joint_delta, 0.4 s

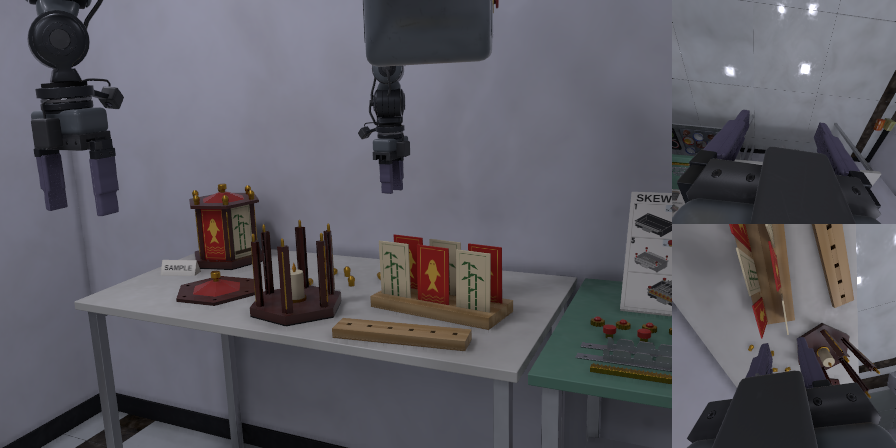R joints 30 108 -87 115 -33 -5 -63, 160 -567 313, 0 0 -100, 38 92 0, 38. L joints 115 55 -128 112 -69 7 -147, 440 329 462, 0 0 -100, 94 -34 0, 94. Torso joints 729. Base. Camera -101 1151 628, 23 -95 -23, -97 -22 -5

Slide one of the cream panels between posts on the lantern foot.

R503503493502504500512500
